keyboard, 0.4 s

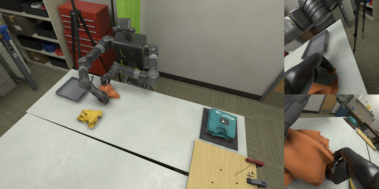R -288 1010 869, 1 100 0, 99 0 -12, 31, tips 15 23 124, 21 70 125, 4 69 125, -13 66 122, -28 72 109. L -295 1010 1062, 0 100 0, 100 0 1, 1, tips 15 -35 125, 16 -59 125, 6 -44 74, -10 -40 66, -21 -39 60. Base. Camera 1026, 2 73 68, 100 -2 0

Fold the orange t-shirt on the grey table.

R> x11 thumb 0 3 0 index 0 -4 0 middle 0 -5 0 ring 0 -7 0 little 0 -6 0 L> x1 thumb 0 -6 0 index 0 7 0
